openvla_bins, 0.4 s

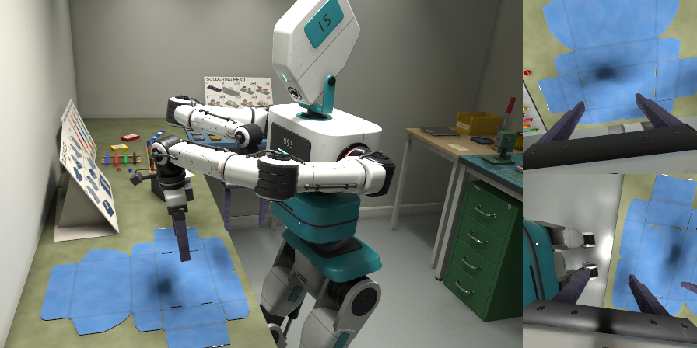R -48 142 1302, -5 95 32, -96 4 -28, 90. L -207 180 1187, 6 92 39, -28 -36 89, 120. Base. Camera 1564, 6 -93 -36

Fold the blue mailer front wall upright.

124 166 140 128 127 128 46 122 176 146 129 130 128 239 128 128 128
